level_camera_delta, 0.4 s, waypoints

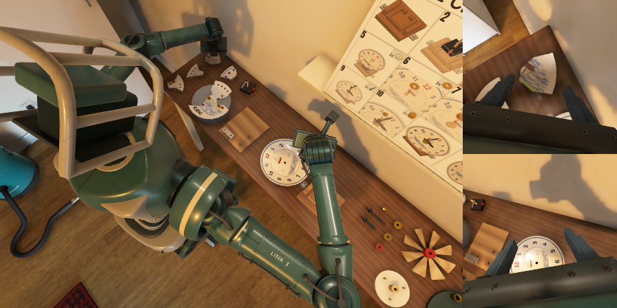R 211 701 336, 19 77 61, 96 0 -29, 83. L -138 858 837, -14 94 31, 99 13 4, 85. Base. Camera 906, -6 93 37, 100 6 0

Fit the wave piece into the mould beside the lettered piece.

R500500500 L492526508501499499500 B500500500
